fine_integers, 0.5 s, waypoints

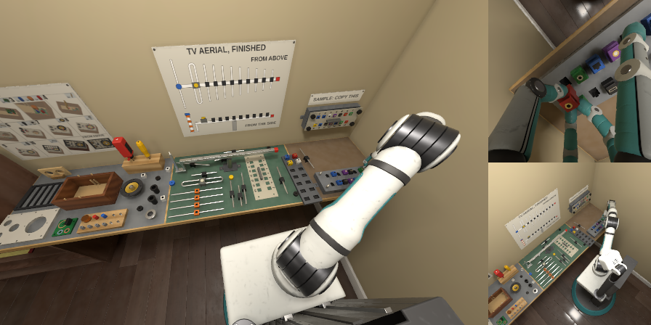R 356 -564 94, 0 1 -100, 100 -9 0, 20, tips 0 -18 145, 99 -33 141, 9 16 145, -9 16 145, -89 -29 145. Base. Camera 16 166 758, 63 -14 -77, -23 -97 0
35602,-56427,9448,-23186,-21082,-27,1993,0,-1820,14537,9894,-3270,14059,873,1555,14506,-882,1554,14527,-8889,-2867,14541,0,0,0

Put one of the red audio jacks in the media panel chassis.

35350,-57106,7804,-22831,-21464,-39,1864,0,1827,11427,9918,-3285,14058,-206,-1659,12105,214,-1754,12125,-8879,-2855,14550,-1,11,-1
